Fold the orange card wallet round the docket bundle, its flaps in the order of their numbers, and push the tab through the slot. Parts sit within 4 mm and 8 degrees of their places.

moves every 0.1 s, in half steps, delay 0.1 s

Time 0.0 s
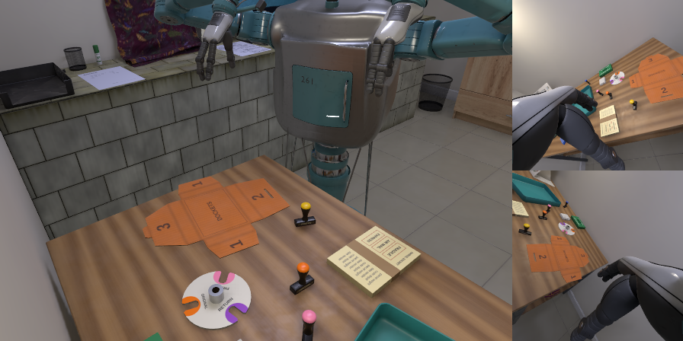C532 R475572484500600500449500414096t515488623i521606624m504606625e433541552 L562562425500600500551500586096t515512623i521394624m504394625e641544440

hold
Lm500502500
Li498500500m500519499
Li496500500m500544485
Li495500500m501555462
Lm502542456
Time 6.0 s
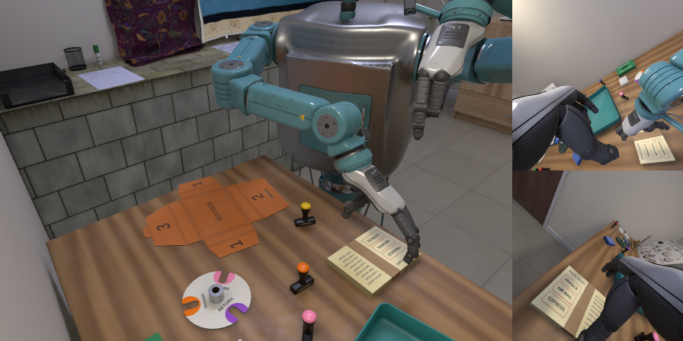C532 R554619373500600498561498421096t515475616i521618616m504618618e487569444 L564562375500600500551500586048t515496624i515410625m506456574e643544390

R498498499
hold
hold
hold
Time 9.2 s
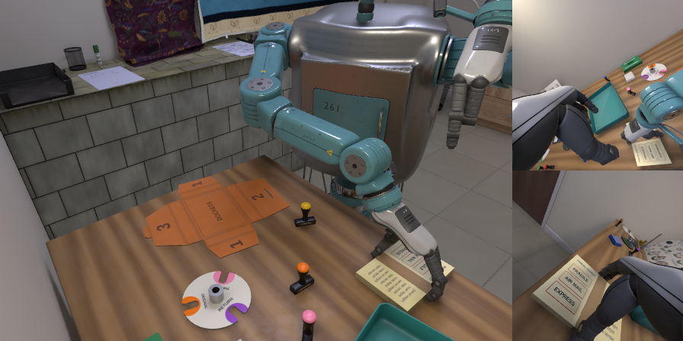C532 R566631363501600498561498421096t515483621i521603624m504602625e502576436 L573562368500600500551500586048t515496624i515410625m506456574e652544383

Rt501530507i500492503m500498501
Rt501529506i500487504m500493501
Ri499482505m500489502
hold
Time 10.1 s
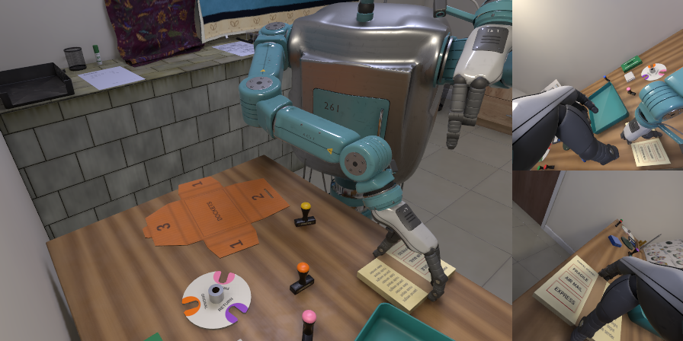C532 R566630363501600499561498421096t515488623i521606624m504605626e502576436 L572562368500600500551500586048t515496624i515410625m506456574e652544383

R500476500
hold
R500498500
hold
R495492504500502500500 L494504501500502500500t500500499i500501498
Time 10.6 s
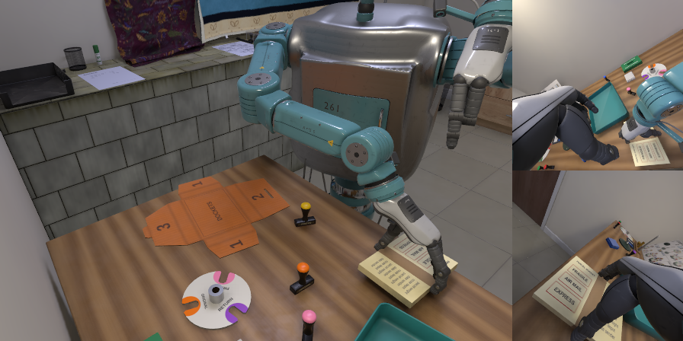C532 R566626363501600499561498421096t515488623i521606624m504605626e502574436 L572562368500600500551500586048t515496624i515410625m506456574e652544383

R469456517500516500500e455464506 L470518502499516502500t500497499i500502500
R439422533500532500500e418440515 L439536503497530500500t500494500i500507500m500500499
R415426548500544500500e404442526 L418550502496538502500t500499497i500502496m500500501
R400452557501552498500e403460536 L407560499496540502500t500498501i500503500m501500500
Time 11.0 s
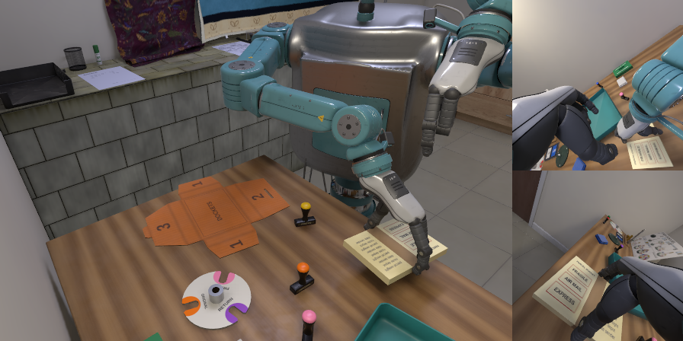C532 R557615368501600498548498412096t515488623i521606624m504605626e492567437 L564567368500600499563501578042t515492623i516415624m506456573e649545381

R388474562503560500500e407474544 L400568498498538503500t500492501i500507500m500500498
R380490566503564500500e412484551 L392574499498538503500t500500497i500501494m500500501
R372498570500568500500e415488558 L384580499498538503500t500499494i500499496m500500501
R367500574500572500500e422492561 L380584501498538503500t500500499i500499500m500500499
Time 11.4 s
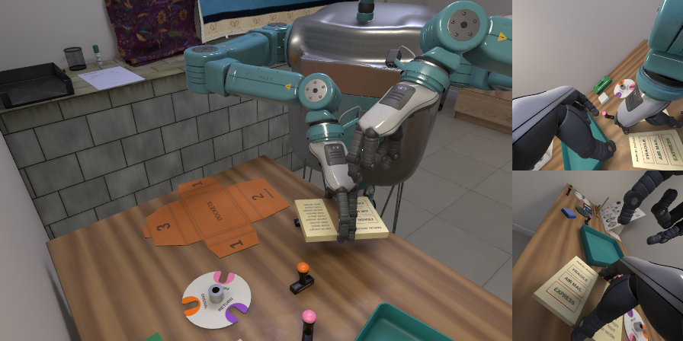C532 R533611381501600498505498400096t515488623i521606624m504605626e472561447 L542582368498600497583503556036t516489622i516420620m506457574e636551376

R364500574503574500500t500527504i500484504e432496561 L377588505496540505500t499503499i499498497m500500501
R365500572503574500500e441496563 L376588510496540505500t500499493i500502493m500500501
R371504572502572501500e445500564 L378590514498538506500t500501494m500500501
R375508570502568501500e454504563 L380590521498538506500t500498492i500502494
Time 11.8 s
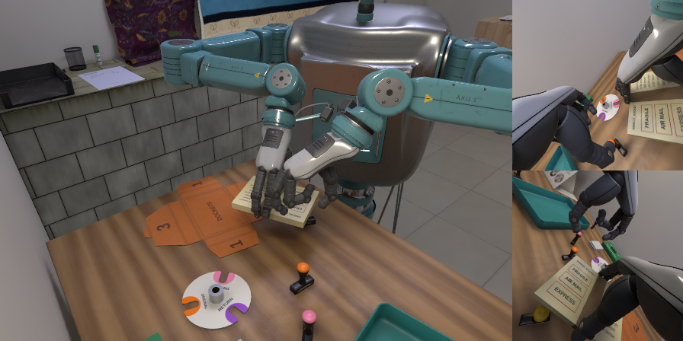C532 R504610397501600497453498412096t514489623i521606624m504605626e457560460 L515600369495600497595506530037t515489617i515419615m506457575e616560373

R384524564503564502500e460512558 L385592527498538506500t500498498i500501500
R395538557503560500500e468520554 L393586533498538506500t500494499i500506499m500500498
R408554550503552500500e473528548 L405580538499538504500t500497496i500501498m499500500
R424560542503542502500e482530536 L421568540499536504500t500495499i501504498m500500499
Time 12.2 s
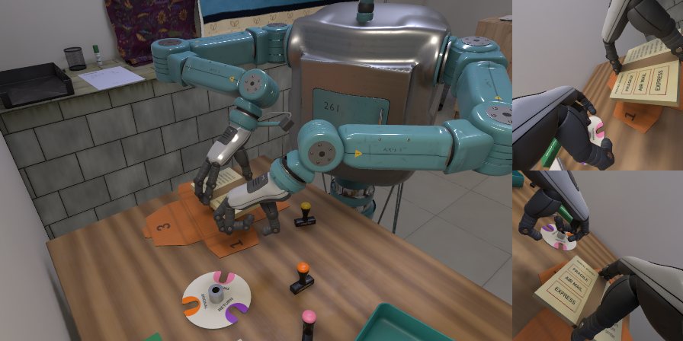C532 R481616410500600498419498442096t515489623i521606624m504605626e448562473 L492619375491600498600509502031t515486613i515422612m506456573e594571377

R456540524503526502500 L453540524499522504500t500491498i501507498m500500497
R487514507 L484512508498508503500t500501499i500498500m500500501
Lt500499499i500501499m501500500
Lt501504496i500496497m500500502
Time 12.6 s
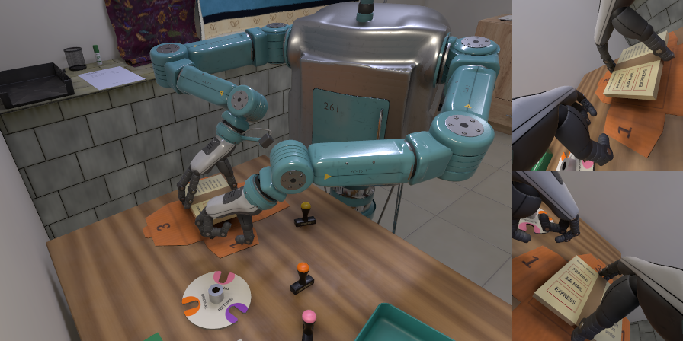C532 R473623414499600499411498455096t515489623i521606624m504605626e445567478 L483626380489599499599511488026t515481610i516425610m506457573e583578383

R498502499 L500504500t500503498i500497498m500500501
R502518501 L503522500
R502534504 L503542500
R500534503 L501544498
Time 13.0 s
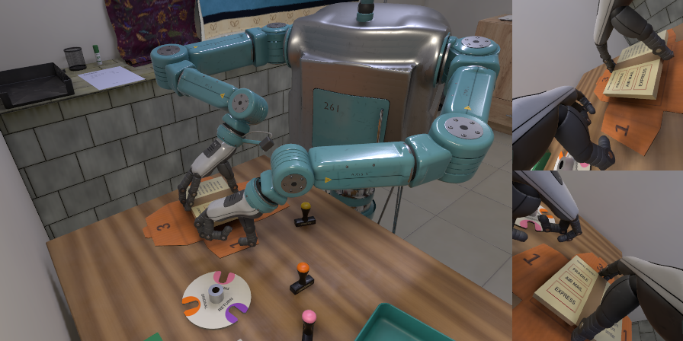C532 R473626414498600499411498455096t515489623i521606624m504605626e445567478 L483629380489599499599511488031t516485608i516421608m506457574e583579383

R502524501t500519504i499487504m501492501 L500532500
R503512500t500506501i500496501m500497500 L502516501
Rt500499500i500501500m500501500
R500502500i500501499m500501499 L500504500
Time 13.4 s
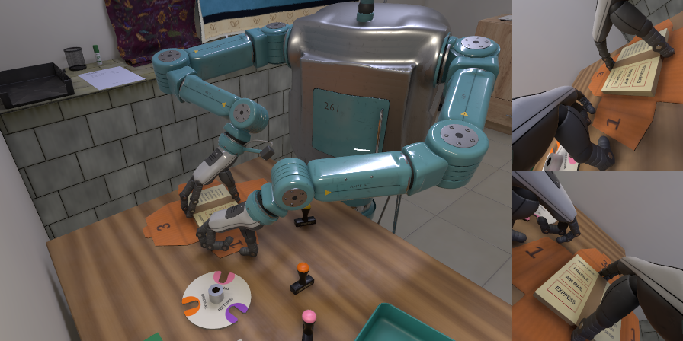C532 R473631415498600499411498455096t515487623i521607623m504606625e446571478 L483635380489599499599511488031t515484607i516421608m506457574e583582384

Rt500499500i500502499m500502499 Lt501501500
Rt500499500i500502499m500502499
Rt500496498i500505496m500506496
Rt500491495i500507496m500507496
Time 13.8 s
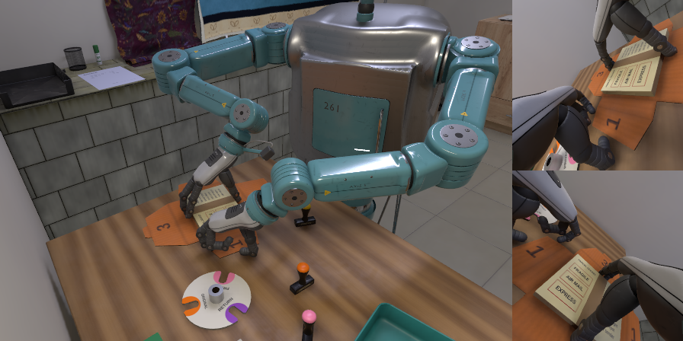C532 R473631415498600499411498455096t515486622i521609622m504608624e446571478 L483635380489599499599511488031t515485607i516421608m506457574e583582384

Rt500493496i500504497m500505497 L500504500
Rt500497498i500501500m500501500 Lt501501501
R500496500
R500484500t501501500
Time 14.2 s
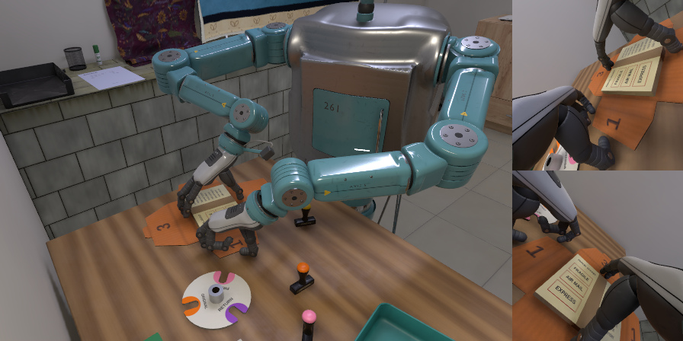C532 R473631415498600499411498455096t515479619i521614619m504614621e446571478 L483635380489599499599511488031t515485607i516421608m506457574e583582384

R500470500t501499499i500502499m500503498
R500464500t499497498i500503498m500504497
R498468499t499497498 Lt502501501
R498482499t500498499e499486502
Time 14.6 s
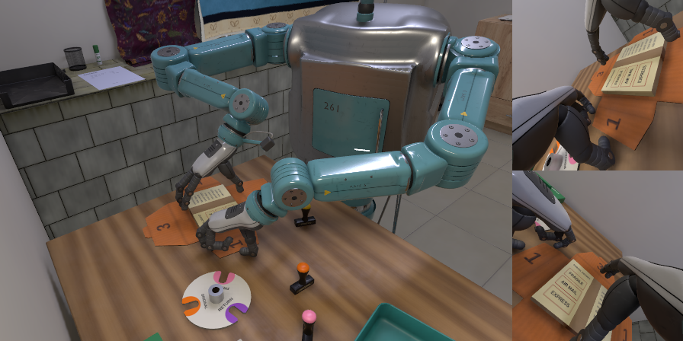C532 R473624415498600499411498455096t515478618i521616619m504616619e445568478 L483635380489599499599511488031t515485607i516421608m506457574e583582384

R500494500i500501499e500490500
hold
R500500500
hold
Rt500501500i499498501m500493501
Rt500504503i497495504m500467500
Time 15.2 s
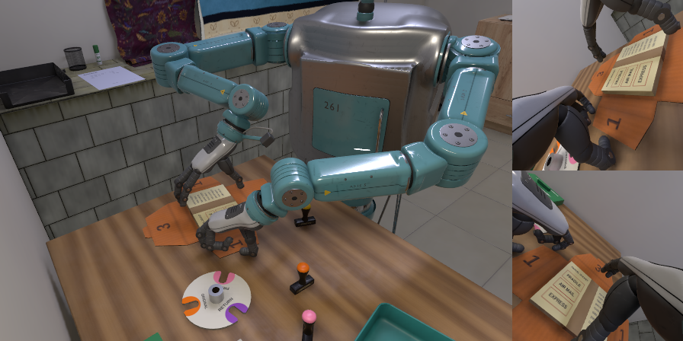C532 R473623415498600499411498455096t515477617i521617617m504617619e445566478 L483635380489599499599511488031t516485607i516421608m506457574e583582384

Rt501508505i495491505m501437480 Lt501502501
Rt500510505i495490505m502438459
hold
Rm501487475
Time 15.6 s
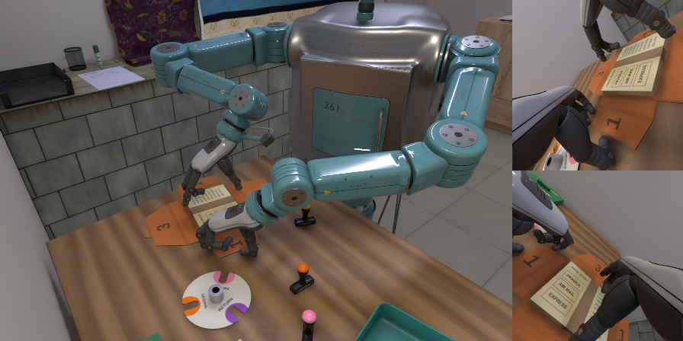C532 R473623415498600499411498455084t516484621i517609622m505556601e445566478 L483635380489599499599511488031t516485607i516421608m506457574e583582384

Rt500501501
Rm500499495
hold
R498500499498498499500t500503501i500497501
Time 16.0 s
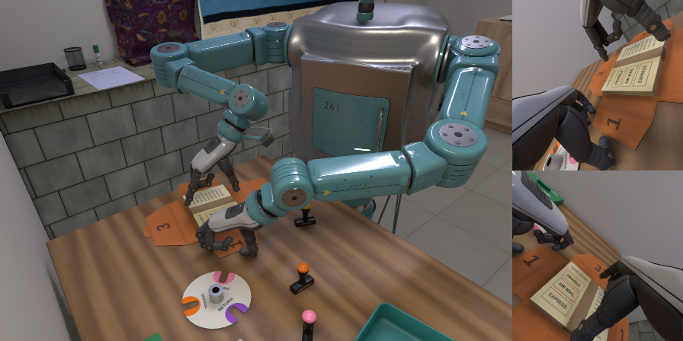C532 R473623415498600499411498455072t515487623i515606624m506544576e445566478 L483634380489599499599511488031t516485608i516421608m506457574e583582384

R492496501496492502500
R484492505495484504500t500505502 L500504503
R479490504493478502500i500497501
R476494502492478501500t500505501i500495501
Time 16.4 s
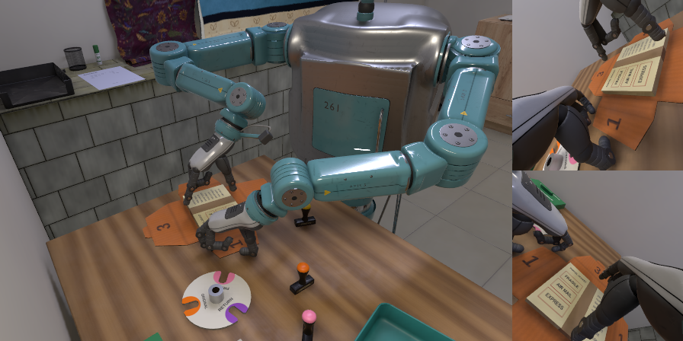C532 R471622415497600497414496450068t515490624i515603625m506544575e444566482 L483634380489599499599511488031t516485608i516421608m506457574e583582384

R474496498492478501500t500504501i500494502m500500499 Lt501501501
R474496495492478501500t500511502i500488502m500500497
R476496492492480501500t500502500i500497500m501500500
R479498494490480500500t500501499m500500501
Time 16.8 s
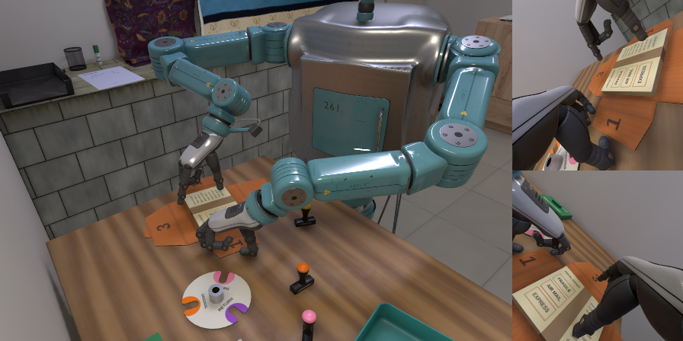C532 R466621414498599490423492437058t516497625i515596627m506544574e441565492 L483634380489599499599511488031t516485608i516421608m506457574e583582384

R490502503490480500500i500502498
R500504510491480498500t500501499i500499499
R502508507496488499500t499500500i499500500
R500510503t500510501i500491501m500500498
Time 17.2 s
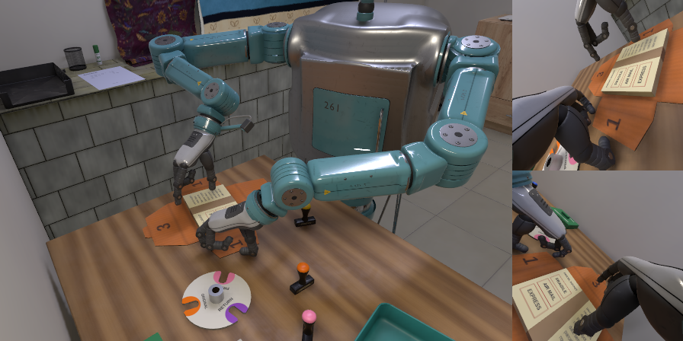C532 R464621414500599483433488426055t516499625i515593625m506544574e439566501 L483634380489599499599511488031t516485608i516421608m506457574e583582384

R500514500t500502500i500499500m501500500
R500514500t500504500i500496500m500500499
R500514500t500510500i501490500m500500498
R498514499t500498499i500503499m500500501
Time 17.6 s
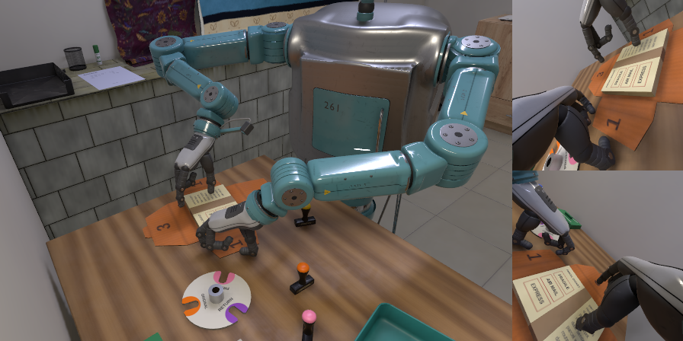C532 R464623415500599483435487426049t515503625i515590626m506544574e439567502 L483634380489599499599511488031t516485608i516421608m506457574e583582384

R498522499m500500501e500502497
R500526500 L499504502
R502522501t500496500i500503500 L498504506
R500520503500500500500 L493504512t501501500
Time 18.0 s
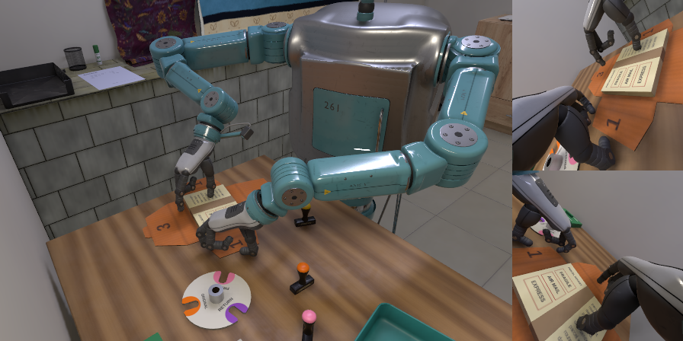C532 R464626414500598482435487426049t515504624i515592625m506544574e439568501 L483634380489599498599511488031t516485608i516421608m506457574e583582384

R500520503t501495500 L492504514
L491500515
Rt502494500 L492490514t503500500
Rt503493500 L492478514
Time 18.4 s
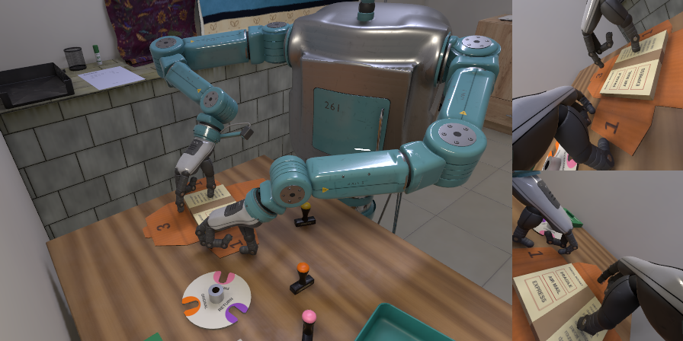C532 R464626414501599483435488425049t514504624i515593625m506544574e439568501 L483634381489599498599511488033t513487608i516421608m506457574e582582385

Rt503493500 L491472515t506498499
Rt504493500 L489474517
L487478520t507497499
Rt506495500 L487480520t507498500i500500501
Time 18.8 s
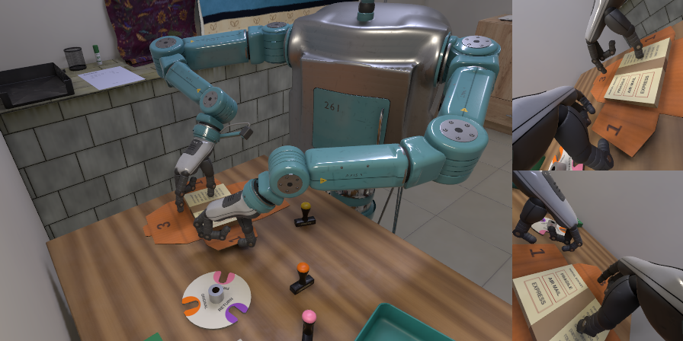C532 R464626414501599483435488425052t512501624i515593625m506544574e439568501 L482630383489599498599511488033t513487608i516421608m506457574e582580384

L495484509500508503500
Rt507498500 L508492493500516503500i500499501
Rt506499500 L515512481499520504500t502500501
Rt505500500 L513526480499518504500t497501501
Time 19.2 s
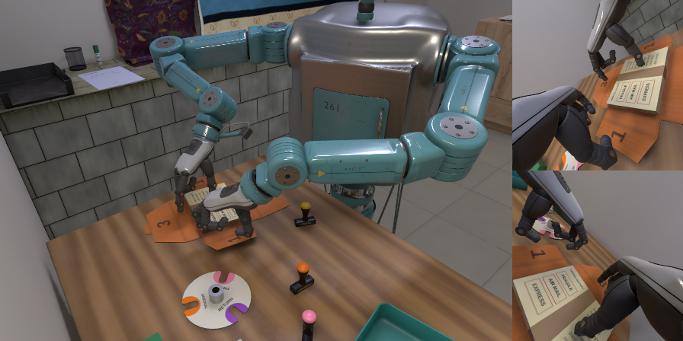C532 R464626415501599484435488425056t515498624i515593625m506544574e439568501 L482626384488599499598512482031t519485608i516421609m506457574e582579384

Rt504501500 L507522488500512503500t496501501
Rt503502501
Rt503503501
Rt503504501
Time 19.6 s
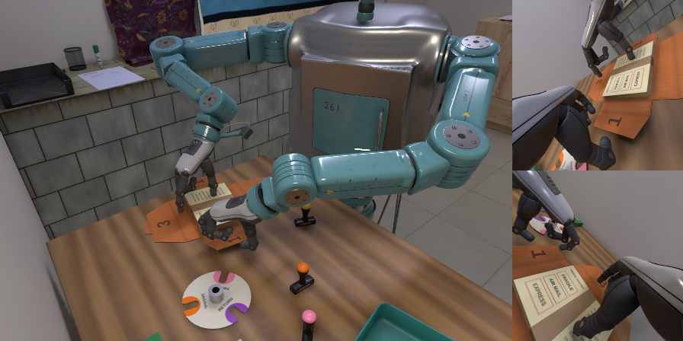C532 R464626414501599484435488425056t516497624i515593625m506544574e439568501 L484630382485599500595514473032t516486609i516420609m506457574e583583384

Rt502504501
Rt502505501
L497502498
Rt502506500
hold
Rt501507500
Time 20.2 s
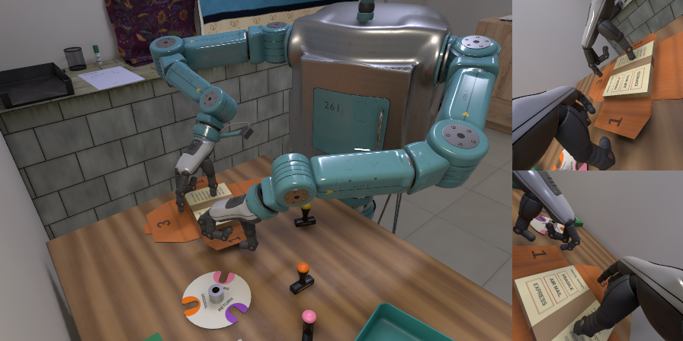C532 R464626415501599484435489425055t516498624i515593625m506544574e439568501 L483630382485599500595514473032t516486609i516420609m506457574e583583384

Rt501507501
Rt501507501
R497520500t501507501 L496508505499506502500t499501500i499500501
R497524500t501508501 L492520517500516503500
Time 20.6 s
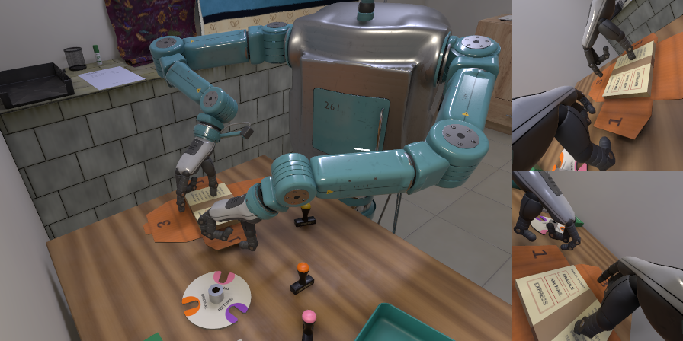C532 R464626415502599484435489425055t516499624i515593625m506544574e439568501 L483630382485599500595514473032t516486609i516420609m506457574e583583384

L489522530499522504500t500501501i500499502
Rt501509501 L488510539501518506500t500501501i500499501e492508507
L487498543501514506500t500501502i500499502
Rt501509502 L486492540499512507500
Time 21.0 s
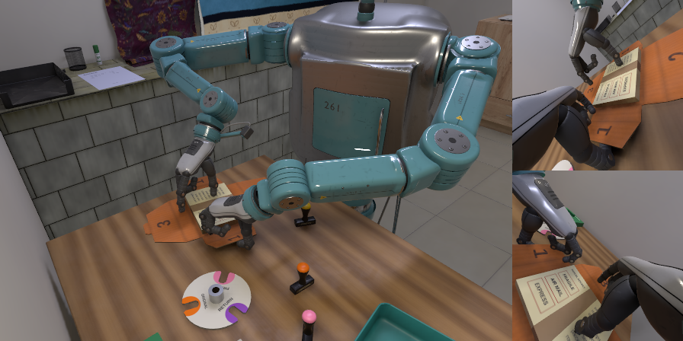C532 R464626415502599484435489425054t515499624i515593625m506544574e439568501 L481633389482598502590518460034t515487610i515419611m506457574e581585386

Rt501510502 L489486537498510503500t501501502
L492480537496508495500
Rt502510501 L493472535493504489500t502500502i500499501
Rt502510501 L492470537491502488500
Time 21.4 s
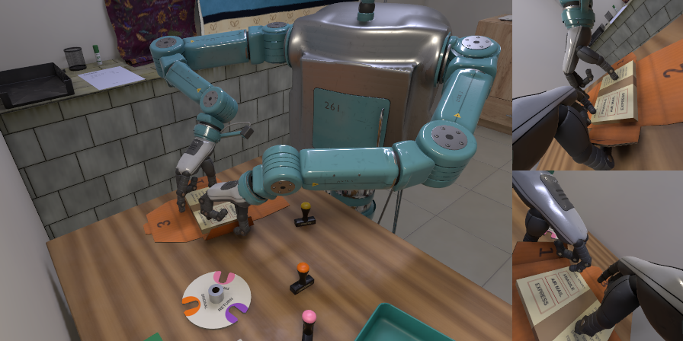C532 R464626415502599484435489425054t515500625i515593625m506544574e439568501 L480629396482598501587516454037t513490612i515419612m506457574e579584387

Rt502511501 L494474541490500487500
L494484543485496486500t502498500
L495496542485494486500t502498500
L496508540485494486500
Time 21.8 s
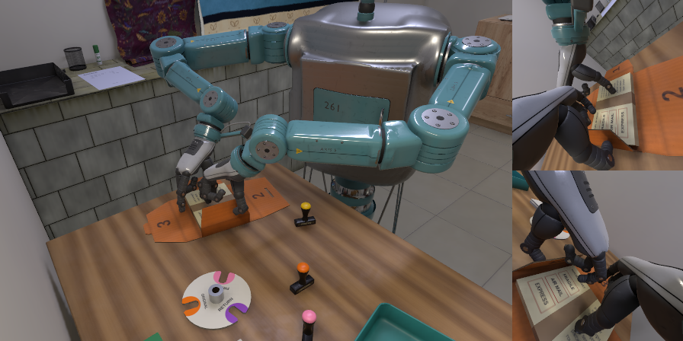C532 R465626415502599484435489425053t515500625i515593625m506544574e439568501 L479624405491599491589504454037t515490613i515418613m506457574e575577387

L497524530487494485500t502498499e471480518
Rt502511500 L496544518488496483500
R494512505496502505500 L497544508492500484500
R495488514496506505500t501511500 L498528503
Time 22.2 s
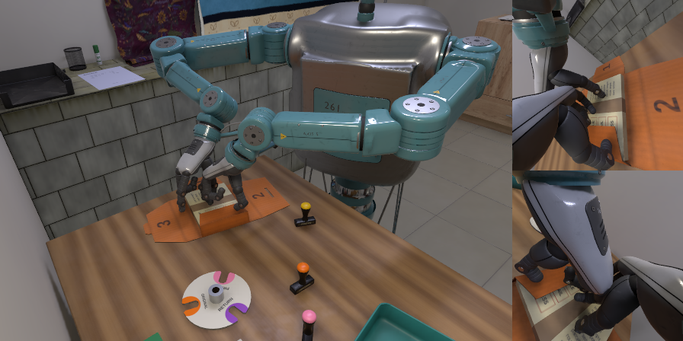C532 R464626415502599484435489425053t516501624i515593625m506544574e439568501 L479629410503598482590490457035t515488612i515419613m506457574e569573391

R488468521497504508500t499504500i500498500 L500520500i500498502
R481458531497496513500t498496500 Lt501500501
R468468544499492514500t499496498i500496497 Li500496503
R460482558499490514500t499500499i500497500 Li500495503
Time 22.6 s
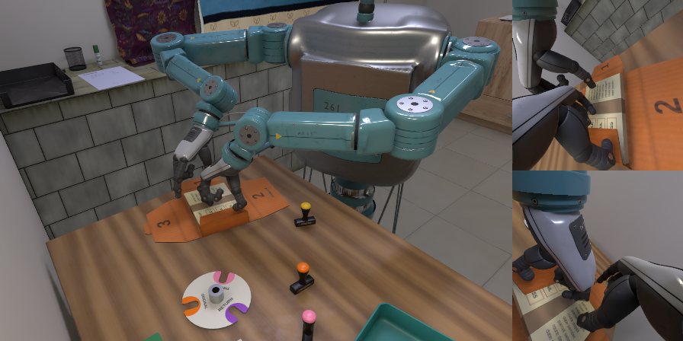C532 R461620421496598483436485425046t516506625i515591625m506544574e439566507 L479629410504598481589488457035t516488612i515421612m506457574e567573393

R456496567501490516500t500510499i500490501m500500498 Lt500500501i500494503
R453508570501490516500t500501496i500498495m500500501 Li500493503
R456516562499490514500t500501493i500498492m500500501
R463520550499492514500t500498493i500501492m500500501 Li501492503
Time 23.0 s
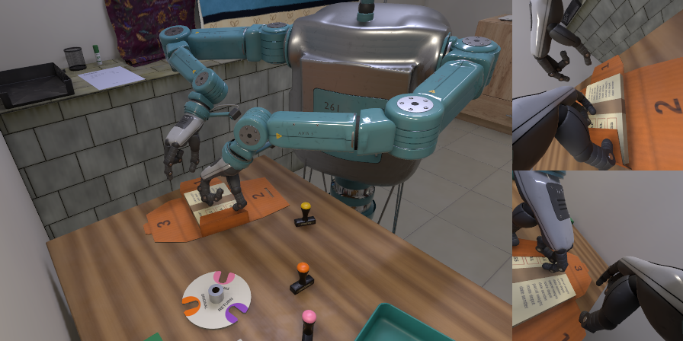C532 R451619435486597482443477421038t516511622i515583622m506544574e440565526 L479629410504598481589488457035t516488612i515421612m506457574e567573393

R471528531500492513500t500502492i500498493 Li501491503
R477538510500492513500t500506498i500494499m500500499 Lt499501500
R484534501499494512500t500501496i500499497m500499500 Li500490503
Rt499500498m500499500
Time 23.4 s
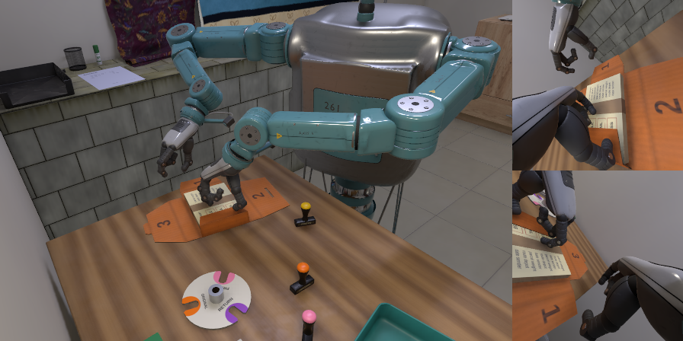C532 R446625440477595481451472418034t516513614i515580615m506544574e443566537 L479629410504598481590489457034t516488612i515420613m506457574e567573393

Rm500500501 Li500489503
Li500488503
Rm500501500
Lt499501500i500487503
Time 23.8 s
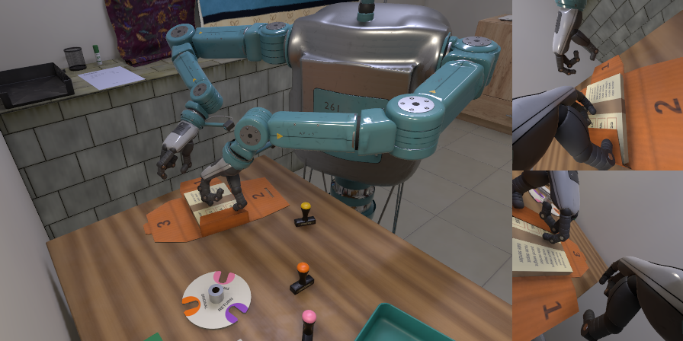C532 R445626441476595480452471417036t515512612i516582613m506543575e443566537 L479629410503598481590489457035t515488612i515420613m506457574e567573393

R497502498 Lt499502500
R497504498 Li500486503
R496504499 Li501486503
hold
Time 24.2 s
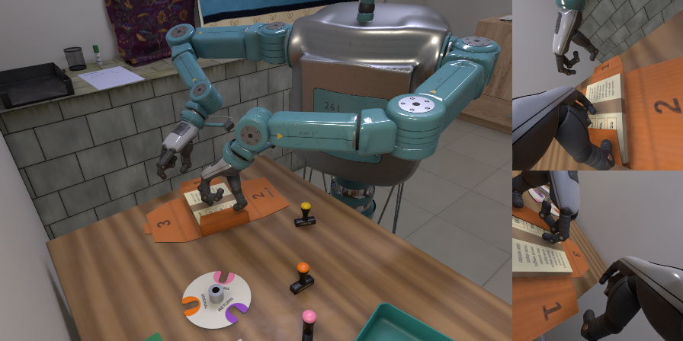C532 R445626440476595480452470417036t515512612i516582613m506544574e443566536 L479629410503598482590489457036t515489612i515420613m506457574e568573392

Li501485503
Lt499501501
Lt499500500
Li500484502
